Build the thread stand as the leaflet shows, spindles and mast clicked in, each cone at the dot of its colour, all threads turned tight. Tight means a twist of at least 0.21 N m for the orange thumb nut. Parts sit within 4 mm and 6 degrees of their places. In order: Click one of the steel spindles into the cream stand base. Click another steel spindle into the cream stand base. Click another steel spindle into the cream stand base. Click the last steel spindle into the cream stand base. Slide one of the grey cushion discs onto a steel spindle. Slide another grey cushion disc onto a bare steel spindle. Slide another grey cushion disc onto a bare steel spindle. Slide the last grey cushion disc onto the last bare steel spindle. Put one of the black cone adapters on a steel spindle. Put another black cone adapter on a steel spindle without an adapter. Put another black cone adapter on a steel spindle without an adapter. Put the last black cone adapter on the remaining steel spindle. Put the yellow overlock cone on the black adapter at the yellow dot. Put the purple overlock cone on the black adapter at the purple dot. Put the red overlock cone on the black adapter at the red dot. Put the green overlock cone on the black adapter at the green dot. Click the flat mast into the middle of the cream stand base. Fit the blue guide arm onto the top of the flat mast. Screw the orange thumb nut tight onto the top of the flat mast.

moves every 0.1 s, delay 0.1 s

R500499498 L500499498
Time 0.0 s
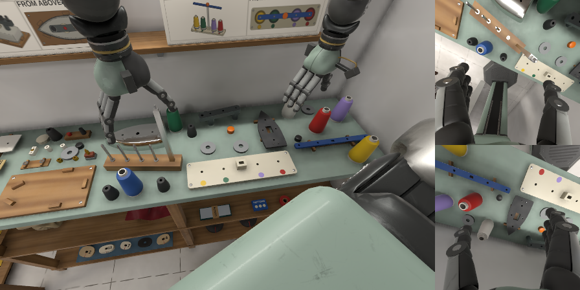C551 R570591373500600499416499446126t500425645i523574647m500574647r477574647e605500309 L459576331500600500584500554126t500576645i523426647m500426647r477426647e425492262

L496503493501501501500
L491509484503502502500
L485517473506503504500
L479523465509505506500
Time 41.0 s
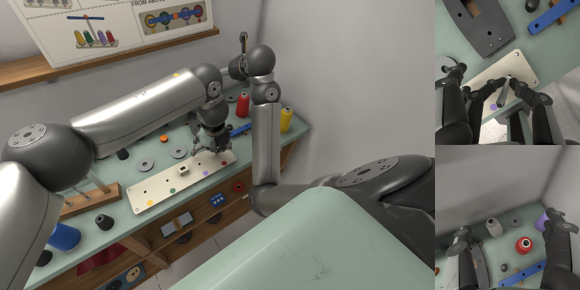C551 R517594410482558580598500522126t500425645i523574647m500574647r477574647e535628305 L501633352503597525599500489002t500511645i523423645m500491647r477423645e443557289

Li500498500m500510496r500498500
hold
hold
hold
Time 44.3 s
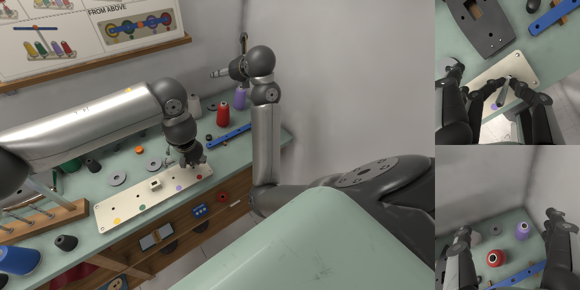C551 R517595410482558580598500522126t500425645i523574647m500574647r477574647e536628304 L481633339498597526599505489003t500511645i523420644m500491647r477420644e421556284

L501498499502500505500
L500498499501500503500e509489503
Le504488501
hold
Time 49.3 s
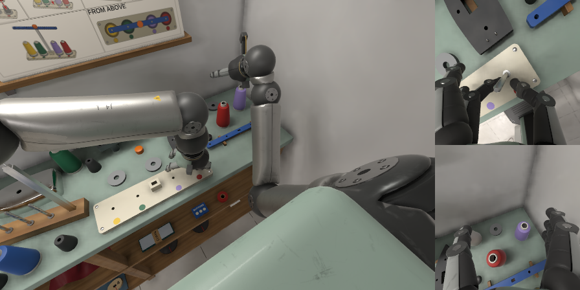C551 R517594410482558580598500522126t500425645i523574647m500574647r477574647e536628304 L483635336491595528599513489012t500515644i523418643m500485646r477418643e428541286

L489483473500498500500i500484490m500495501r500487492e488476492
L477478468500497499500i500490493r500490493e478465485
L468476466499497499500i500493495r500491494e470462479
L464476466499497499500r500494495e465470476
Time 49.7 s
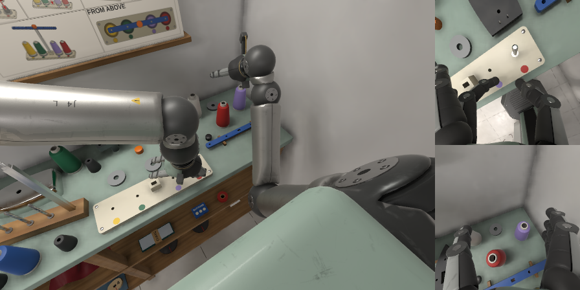C551 R517594410482558580598500522126t500425645i523574647m500574647r477574647e535628304 L476627324490595528599512493028t500523645i523400631m500478647r477403634e423529282

L463477468499496499500
L462477470499496499500i500498498r500498498
L461476471499496499500e465474465
L461475472500496499500e468471460
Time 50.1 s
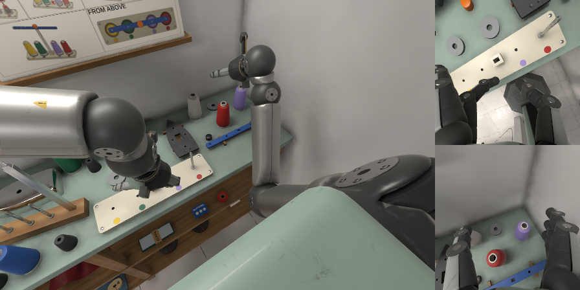C551 R517594410482558580598500522126t500425645i523574647m500574647r477574647e536628305 L460617311491596527599510498028t500524645i523399631m500478647r477398630e407518271

L461474474500495498500e465479456
L459474475499495498500
L459475477499495498500
L459474479499495499500
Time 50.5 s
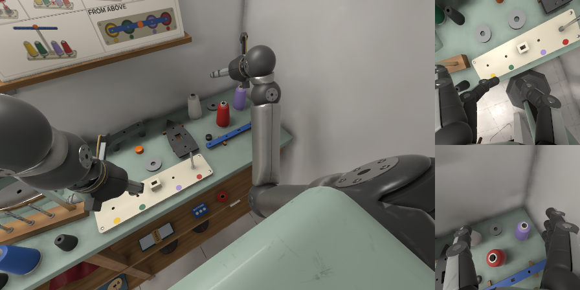C551 R517594410482558580598500522126t500425645i523574647m500574647r477574647e536628305 L443606300491596527600508505028t500524645i523399631m500478647r477398629e392508252

L457474480499495499500
L457476481500495499500e476499446
L454481483500495499500e483495445
L453486484500496499500e486501448
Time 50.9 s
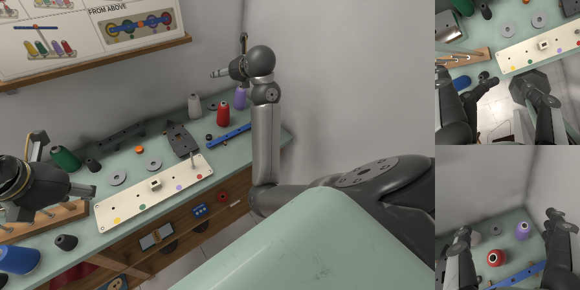C551 R517594410482558580598500522126t500425645i523574647m500574647r477574647e536628305 L421595292491596526599505513028t500524645i523399631m500478647r477398629e378506222

L451493486500495499500e484513455
L450501487500495499500e484521461
L451510488499495499500e485523467
L452516488500495499500e488525471
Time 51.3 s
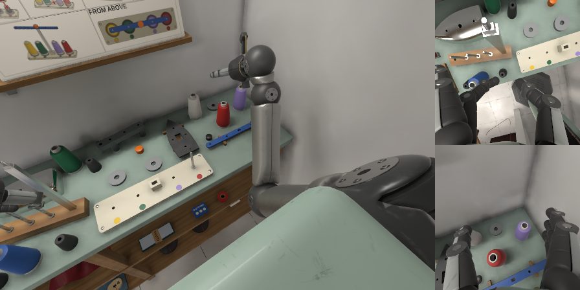C551 R517594410482558580598500522126t500425645i523574647m500574647r477574647e536628305 L402594287492596526598503519028t500524645i523399631m500478647r477398629e373511208

L455521489500496499500
L457526489500496499500
L458529491500496500500
L459532492500496500500
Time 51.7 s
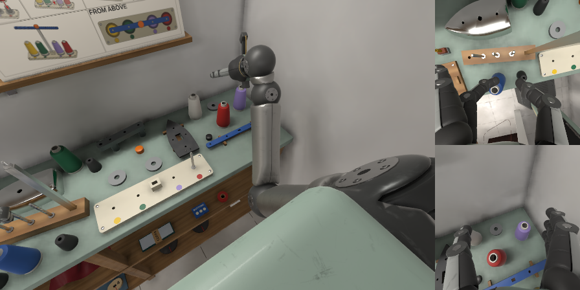C551 R517594410482558580598500522126t500425645i523574647m500574647r477574647e536628305 L380607282493597525597501526028t500524645i523399631m500478647r477398629e367526194

L463534494501497500500
L467536495501498500500
L475533497
L483527500e497516504
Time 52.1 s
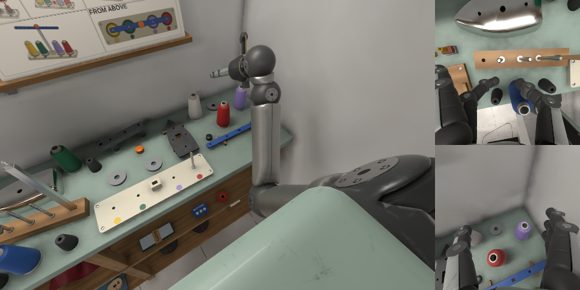C551 R517594410482558580598500522126t500425645i523574647m500574647r477574647e536628305 L366620280493597525596500529028t500524645i523399631m500478647r477398629e366533191

L492517501e497514502
L498507501e499505503
L501501501e500499504
Le500499503
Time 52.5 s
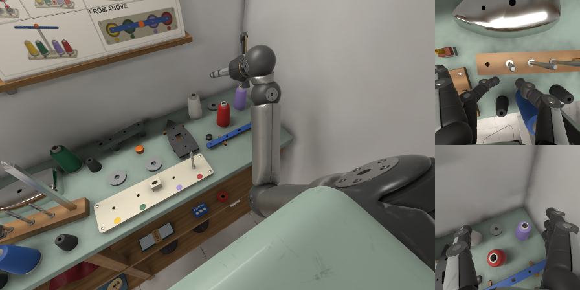C551 R518594410482558580598500522126t500425645i523574647m500574647r477574647e536628305 L363627280492597525596500529028t500524645i523399631m500478647r477398629e365537191

L502499500500499500500
hold
L501499499
hold
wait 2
